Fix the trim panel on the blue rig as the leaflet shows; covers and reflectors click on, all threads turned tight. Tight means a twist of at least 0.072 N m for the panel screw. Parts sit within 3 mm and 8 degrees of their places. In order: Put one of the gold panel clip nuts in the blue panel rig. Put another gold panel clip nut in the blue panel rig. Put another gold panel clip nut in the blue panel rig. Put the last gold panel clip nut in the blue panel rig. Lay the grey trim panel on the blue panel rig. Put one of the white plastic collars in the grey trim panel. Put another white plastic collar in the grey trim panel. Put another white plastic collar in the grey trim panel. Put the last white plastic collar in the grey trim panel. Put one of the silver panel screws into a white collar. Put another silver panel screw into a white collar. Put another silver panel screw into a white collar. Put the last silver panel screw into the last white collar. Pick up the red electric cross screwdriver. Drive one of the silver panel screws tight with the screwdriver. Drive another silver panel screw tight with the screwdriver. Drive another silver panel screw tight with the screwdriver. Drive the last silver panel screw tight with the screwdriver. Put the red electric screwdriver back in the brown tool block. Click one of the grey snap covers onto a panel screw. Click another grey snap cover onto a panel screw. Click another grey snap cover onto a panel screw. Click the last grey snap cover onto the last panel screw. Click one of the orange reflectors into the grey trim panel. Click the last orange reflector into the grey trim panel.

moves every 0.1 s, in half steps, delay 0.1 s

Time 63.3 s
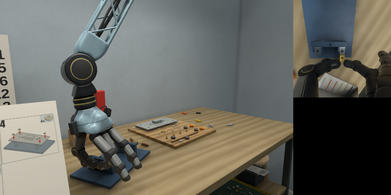C511 R465577389514599498589486456007t500484658i530610668m500514661r470610668e514413422

R502500505
R504500506
R505500507
R505498509
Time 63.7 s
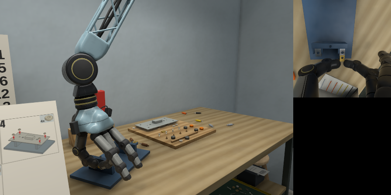C511 R466577390514599498589486456007t500484658i530610668m500514661r470610668e514413423

R503498508
R503500508
R504500506
hold
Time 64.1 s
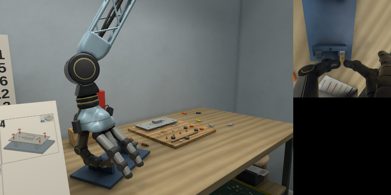C511 R466577392514599498589486456007t500484658i530610668m500513661r470610668e515413424

hold
hold
Rt500501499m500498499
Rt500499500m500499500
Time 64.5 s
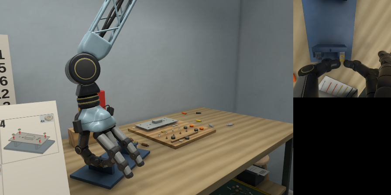C511 R467577392514599498589486456007t500484658i530610668m500513661r470610668e515413424

Rm500501500
Rt500499500
Rt500498500i500503498m500504500r500503498
Rt500496500i500509494m500505499r500509494
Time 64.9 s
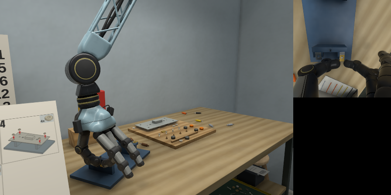C511 R467577392514599498589486456008t500483658i530610668m500514661r470610668e515413424

Rt500497500i500510492r500510492
Ri500509493m500502499r500509493
Ri500506495r500506495
Ri500504497r500504497
